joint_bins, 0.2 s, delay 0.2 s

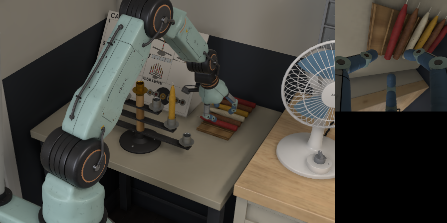R joints 8 30 98 -11 17 18, 594 -102 91, 41 -13 -90, 87 -24 43, 51, tips 0 -34 147, 29 16 147, -29 17 146. Torso joints 222. Base. Camera -771 -627 1039, 74 39 -55, 48 -88 2

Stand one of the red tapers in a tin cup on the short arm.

128 142 96 147 165 95 92 128 128 128 128 128 128 128 128 128 128 128 128 128
